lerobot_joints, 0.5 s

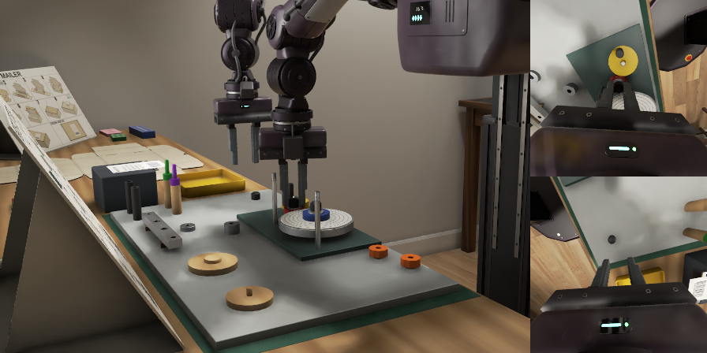R joints 108 60 -124 120 -69 -1 68, 394 -261 93, 0 0 -100, 98 -18 0, 32. L joints 101 2 -119 97 -60 7 70, 398 -36 60, 0 0 -100, -91 42 0, 17. Torso joints 697. Base. Camera 861 902 342, -39 -89 -23, -91 41 -3
{"right_j1.pos": 108.4, "right_j2.pos": 59.7, "right_j3.pos": -124.4, "right_j4.pos": 119.8, "right_j5.pos": -69.3, "right_j6.pos": -1.1, "right_j7.pos": 67.7, "right_grip.pos": 29, "left_j1.pos": 100.5, "left_j2.pos": 1.9, "left_j3.pos": -119.0, "left_j4.pos": 97.3, "left_j5.pos": -60.1, "left_j6.pos": 6.6, "left_j7.pos": 69.6, "left_grip.pos": 15, "t1.pos": 696.6, "forward.pos": 0.0, "left.pos": 0.0, "turn_left.pos": 0.0}

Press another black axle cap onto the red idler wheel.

{"right_j1.pos": 108.4, "right_j2.pos": 59.7, "right_j3.pos": -124.4, "right_j4.pos": 119.8, "right_j5.pos": -69.3, "right_j6.pos": -1.1, "right_j7.pos": 67.8, "right_grip.pos": 29, "left_j1.pos": 100.4, "left_j2.pos": 2.0, "left_j3.pos": -119.1, "left_j4.pos": 97.3, "left_j5.pos": -60.1, "left_j6.pos": 6.6, "left_j7.pos": 69.6, "left_grip.pos": 29, "t1.pos": 696.8, "forward.pos": -0.2, "left.pos": -0.1, "turn_left.pos": 0.0}
